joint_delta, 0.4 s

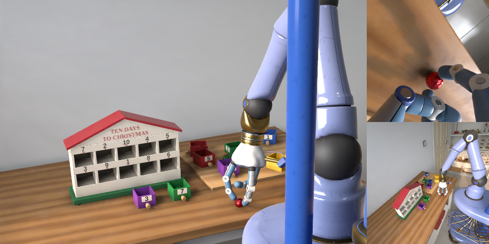R joints 20 20 27 137 8 29 -111, 345 80 22, -9 21 -97, -32 92 23, 36, tips 0 29 102, 21 12 147, -21 12 147. Torso joints 475. Base. Camera -856 625 683, 90 -29 -32, -32 -95 -5

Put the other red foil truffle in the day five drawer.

R499500500501499498501497t500500501i497499501m503499501
